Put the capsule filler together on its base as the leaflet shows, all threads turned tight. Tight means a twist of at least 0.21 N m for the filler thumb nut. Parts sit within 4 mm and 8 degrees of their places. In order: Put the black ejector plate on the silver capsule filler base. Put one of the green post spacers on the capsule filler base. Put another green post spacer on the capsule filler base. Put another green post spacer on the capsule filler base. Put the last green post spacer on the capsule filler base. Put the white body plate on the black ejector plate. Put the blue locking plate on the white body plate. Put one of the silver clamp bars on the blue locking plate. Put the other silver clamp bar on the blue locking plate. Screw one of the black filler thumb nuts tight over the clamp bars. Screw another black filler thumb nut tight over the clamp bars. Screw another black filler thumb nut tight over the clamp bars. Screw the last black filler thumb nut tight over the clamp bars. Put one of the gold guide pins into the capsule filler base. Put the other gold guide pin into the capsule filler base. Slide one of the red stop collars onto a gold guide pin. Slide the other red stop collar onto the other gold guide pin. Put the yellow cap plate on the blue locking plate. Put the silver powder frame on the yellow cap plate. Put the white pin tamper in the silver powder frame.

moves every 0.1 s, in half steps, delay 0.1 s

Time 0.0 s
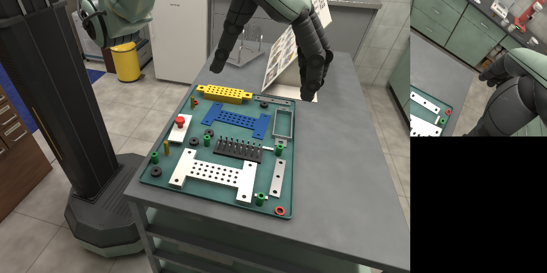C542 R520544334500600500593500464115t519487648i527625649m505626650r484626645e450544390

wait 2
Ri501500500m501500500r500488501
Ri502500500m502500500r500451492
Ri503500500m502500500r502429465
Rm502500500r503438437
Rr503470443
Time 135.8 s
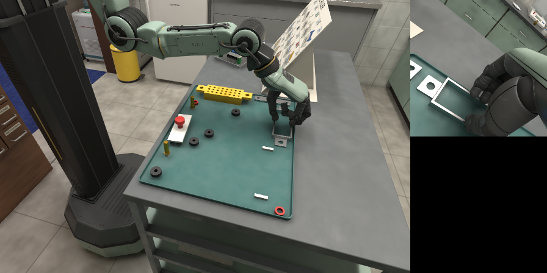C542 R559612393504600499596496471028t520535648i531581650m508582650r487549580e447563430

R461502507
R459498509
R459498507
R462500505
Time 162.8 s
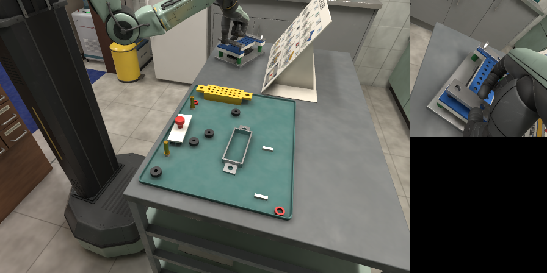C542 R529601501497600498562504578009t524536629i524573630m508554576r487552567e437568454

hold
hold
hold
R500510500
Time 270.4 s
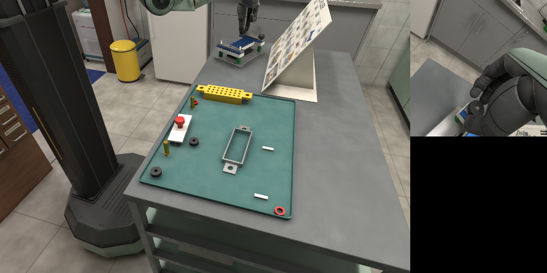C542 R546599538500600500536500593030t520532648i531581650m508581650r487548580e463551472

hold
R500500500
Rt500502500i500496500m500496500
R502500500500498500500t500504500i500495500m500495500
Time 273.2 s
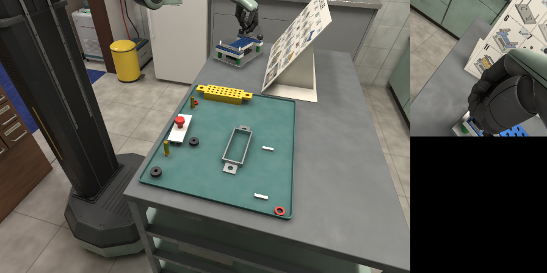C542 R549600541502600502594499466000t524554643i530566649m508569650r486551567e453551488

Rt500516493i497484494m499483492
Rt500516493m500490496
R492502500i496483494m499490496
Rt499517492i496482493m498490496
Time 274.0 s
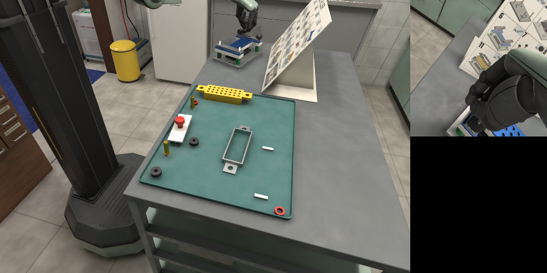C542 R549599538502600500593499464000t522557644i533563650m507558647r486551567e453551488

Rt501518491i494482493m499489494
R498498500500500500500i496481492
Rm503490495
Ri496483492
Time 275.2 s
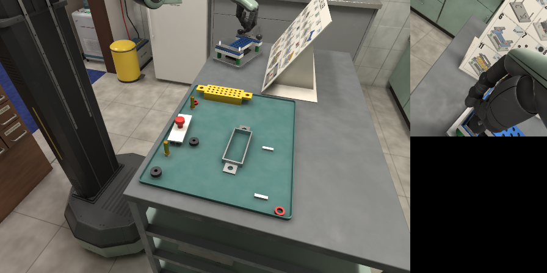C542 R549599538502600500593498464000t520560640i532562649m505560647r487550571e453551488

Ri502518502m501518503r500498508
Rt499474506i499509500m501508501
Rt498474507i498503499
Rt497473508
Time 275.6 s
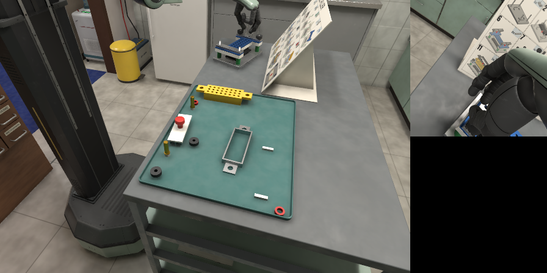C542 R550598538503600501593498464019t522545642i534584652m507582651r487548580e454551488

Rt497473507i498499499
Rt496472506m501500499
Rt495471505
hold
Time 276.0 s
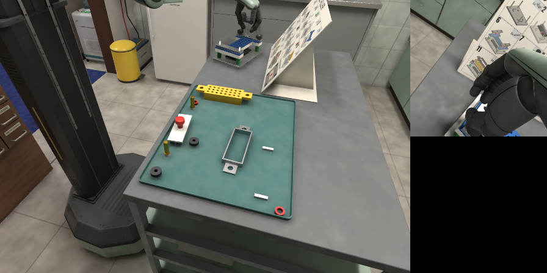C542 R550597538503600501593498464023t524541646i531583651m508583650r487548580e454550488

R485516501t494471504
Rt493471504i500499499
R484516500t493471504
Rt493483501
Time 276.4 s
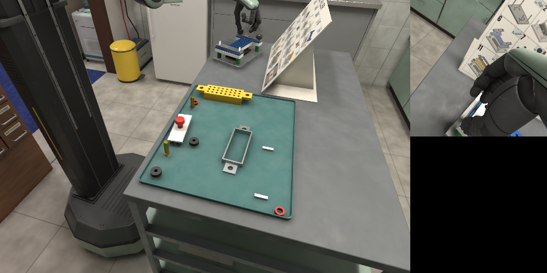C542 R549598538502600501593499464044t520519650i531582650m508583650r487548580e454550488

Rt500508500
Rt502516499
R502500499t503514498i500503500m500502500
Rt502507498
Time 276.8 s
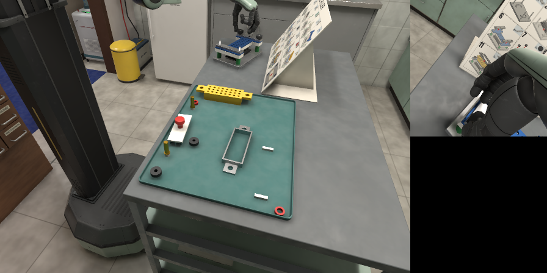C542 R548599538501600500593499465041t518523650i531582650m508583650r487548580e453551488

R500498500t501505499
R500490500
R500480500500500502500t500505499
R502476500t500505499
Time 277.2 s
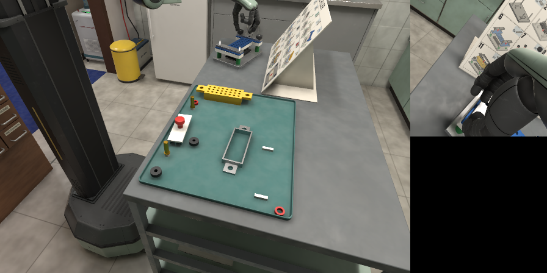C542 R548597538501600500593499464040t520525649i531585650m508585650r487548580e453551488

R502478500500500502500
R500486500t500500501
R498494500500500502500t500498501
hold
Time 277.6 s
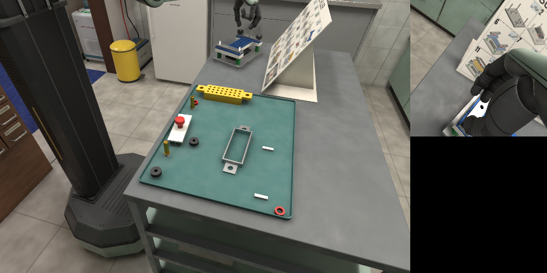C542 R548593538500600500593500464037t520529649i531585650m508585650r487548580e454550489

hold
R499500498
R487500495
R475502492
R477512492
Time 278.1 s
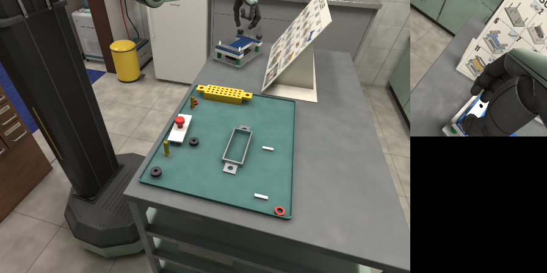C542 R547593538500600500593500464038t520528649i531585650m508585650r487548580e454550488

R485522494
R492528498
R498526500
R500516500
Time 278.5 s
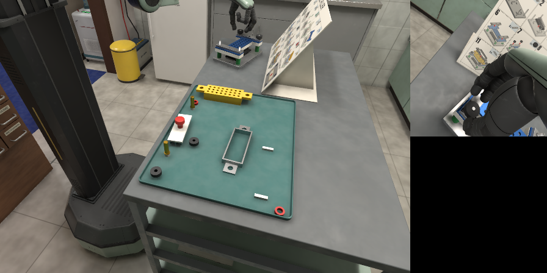C542 R543597537500600500593500464038t520528649i531585650m508585650r487548580e450553486

hold
R498500500
hold
R500500500502496500500
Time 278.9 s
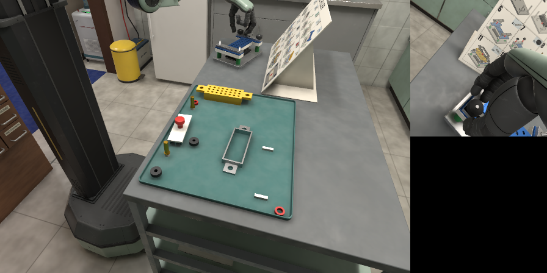C542 R543599537500600500593500464038t520528649i531585650m508585650r487548580e450553486

R502500500502470500500
R502500499500442500500
R501500496500432500500
R501500496500432500500
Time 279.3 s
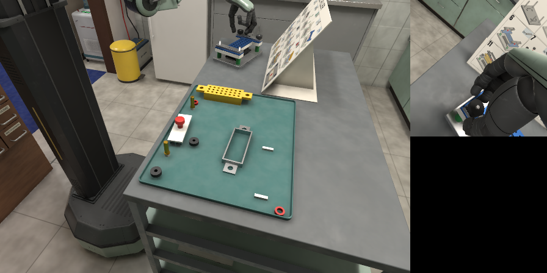C542 R543599537499600500599501486038t520528649i531585650m508584649r487548580e448556482

R500500500502434500500
R500500500502434500500
R500500500502436499500
R502500499502436500500
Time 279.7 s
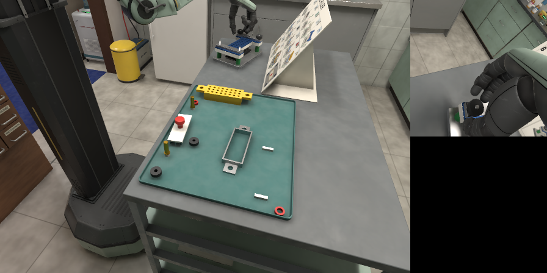C542 R543599537499600499593501536038t520528649i531585650m508584650r487548580e448559474

R502498499502436500500
R502498499502438500500
R500500500502454500500
R500498500
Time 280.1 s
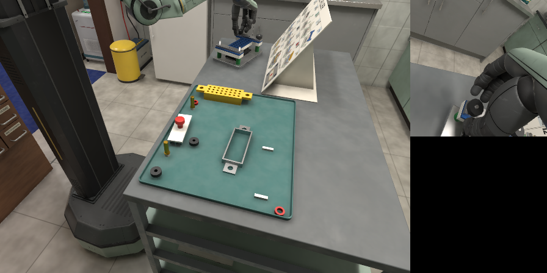C542 R543599537500600499566501575038t520528649i531585650m508585650r487548580e453558471

hold
hold
R500500500500498500500t500501500
Rt500505500i500497500m500496500
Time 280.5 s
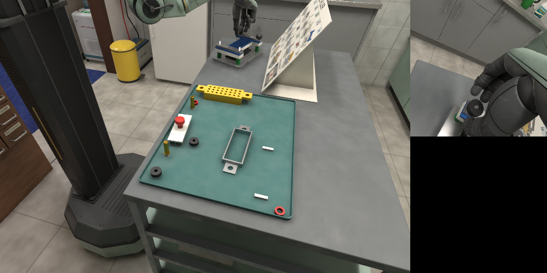C542 R543599537500600500559500581038t520528649i531585650m508585650r487548580e454557471

Rt500506500i500496500m500495500
Rt500506500i500496500m500495500
Rt500505500i500496500m500495500
Rt500505500i500496500m500495500
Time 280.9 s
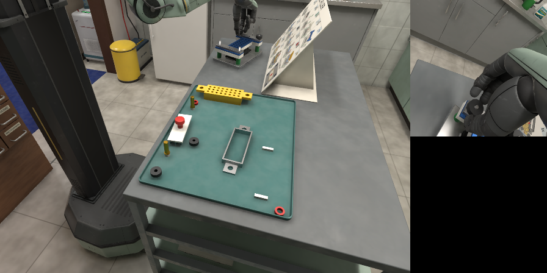C542 R543599537500600500558500581029t520533649i531581650m508580650r487548580e454557471

Rt500500499i500496500m500495500
Ri500496500m500495500
Ri500496500m500499500
Ri500495500m500501500
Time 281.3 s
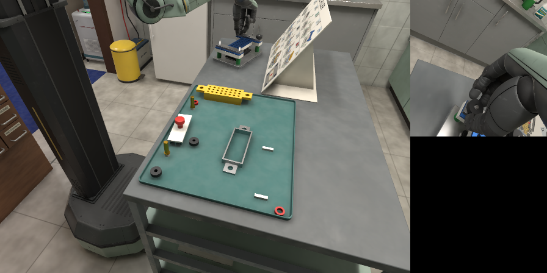C542 R543599537500600500558500581023t520534649i531577650m508575650r487548580e454557471

Rt500499500i500495500
R500500498i500495500
Rt500506499i499497499m500496499r500500499
Rt501515497i498494498m500492497r500500496
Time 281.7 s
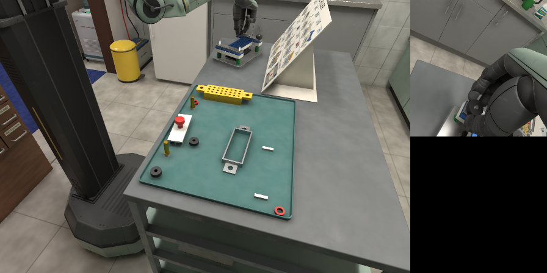C542 R544599537500600500558500581023t520532648i532573651m508576650r487548580e455557471

Rt502522494i498491496m500489496
Rt502522493i498489495m499490495r500500496
Ri498489496r500500496
Rt501522493i498487496m499488495
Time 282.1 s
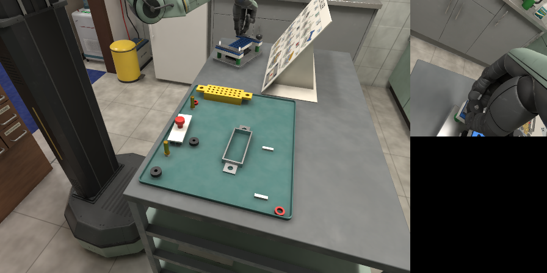C542 R543599537500600500558500581018t520536648i531572649m508573649r487548576e455557471

Rr500500497
Rm500489496r500501497
R500500500t501524492m500488495r500501497
R500500500500516500500t502527491i497486495m500487495r500501497
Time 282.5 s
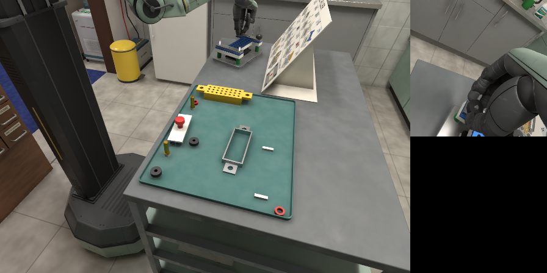C542 R543599537500600500558500581017t520536648i532572650m508573649r487549571e455557471

R500500500500540500500t502530489i496484494m499485494r500501497
R500500500500554500500t503532488m499484493r500501498
R500500498500558500500r500502499
R500500498500560500500t507524492i498489496m499487494r500502499
